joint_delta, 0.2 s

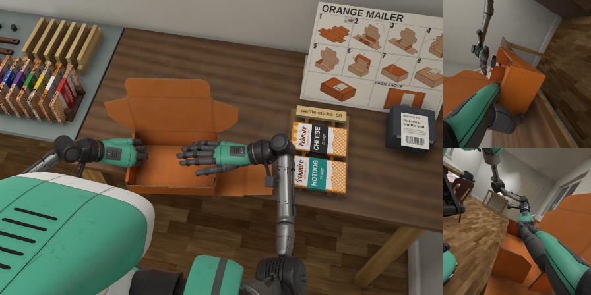R joints 35 22 -17 75 92 -94 -75, 472 -106 810, -18 45 -88, -4 89 46, 30, tips 56 104 75, 27 144 97, 4 153 102, -18 145 97, -40 123 85. L joints 24 47 -34 108 69 -45 -73, 501 127 784, 55 -6 -83, 1 100 -7, 5, tips 16 -39 123, 21 -59 125, 5 -59 124, -12 -57 122, -27 -57 109. Torso joints 231. Base. Camera -77 -252 1890, 51 11 -85, 20 -98 -1

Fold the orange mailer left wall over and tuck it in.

R505498499492499499499501t500500500i500500500m500500500r500500500l500501499 L493490489476492517476495t500493498i499506498m500501500r500501499l501500500 T499 B500500500
